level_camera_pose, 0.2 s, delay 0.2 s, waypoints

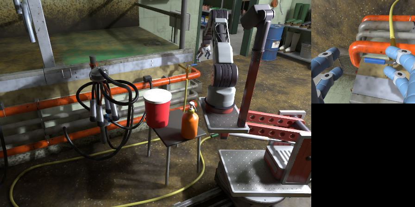R 418 645 1936, 2 91 42, -90 20 -38, 71, tips 18 -44 147, 18 43 147, -18 43 147, -18 -43 147. Base. Camera 1462, 0 50 87, 100 0 0
R604661734502591542410520462071t500500500i500500500m500500500r500500500 B500500500

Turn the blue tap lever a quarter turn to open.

R607653729503591542410521462105t500482500i500519500m500519500r500481500 B501500500
